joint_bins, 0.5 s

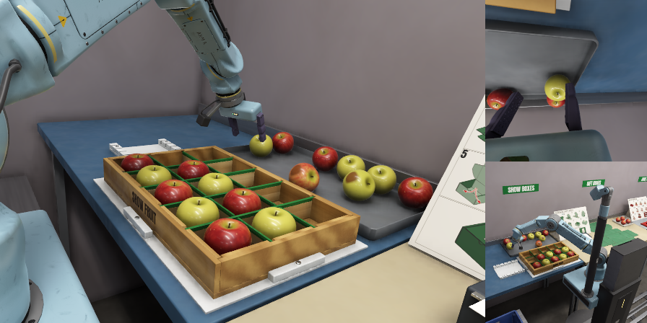R joints -39 57 -7 67 -13 38 10, 667 399 82, 40 12 -91, -33 94 -2, 72. Torso joints 486. Base. Camera 106 -357 299, 58 75 -30, 80 -59 8

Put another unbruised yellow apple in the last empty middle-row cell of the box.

122 149 112 89 126 131 148 255 128 128 128 128
